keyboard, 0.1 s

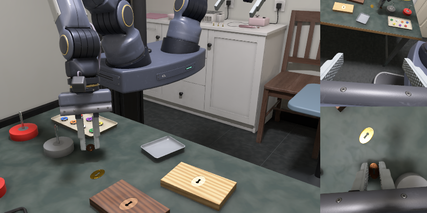R -162 366 634, 6 97 -25, -98 0 -22, 19. L 232 116 1037, -53 62 -58, -78 -10 61, 110. Camera 407, 0 40 92, 100 1 0

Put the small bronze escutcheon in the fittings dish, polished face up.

R> d6 r1 w2 e1 x3
